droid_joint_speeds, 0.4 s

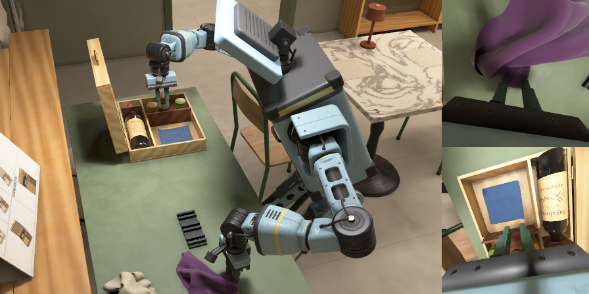R joints 112 58 -77 106 -84 94 131, 487 -283 145, -3 14 -99, 99 15 -1, 20. L joints 103 93 -95 127 78 -73 50, 334 445 14, 1 1 -100, 26 -97 -1, 28. Torso joints 390. Base. Camera 546 1307 1192, -14 -77 -62, -99 16 3

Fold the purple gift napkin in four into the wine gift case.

[0.00, 0.00, 0.00, 0.00, 0.00, 0.00, 0.00, 0.82, 0.00, 0.02, 0.00, 0.01, 0.01, 0.01, -0.01, 0.85, 0.000, 0.000, 0.000, 0.000]
